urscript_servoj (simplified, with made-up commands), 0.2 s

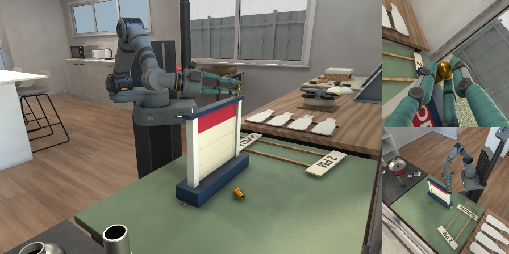R joints 88 -117 32 112 87 78 -78, 369 304 320, 0 99 -15, -1 15 99, 27. Torso joints 669. Base. Camera 1276 29 489, -94 11 -32, 12 99 -2
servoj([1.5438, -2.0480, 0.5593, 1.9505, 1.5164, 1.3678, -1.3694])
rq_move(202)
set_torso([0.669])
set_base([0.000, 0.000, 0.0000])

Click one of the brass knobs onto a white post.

servoj([1.5488, -2.0518, 0.5736, 1.9560, 1.5199, 1.3762, -1.3920])
rq_move(252)
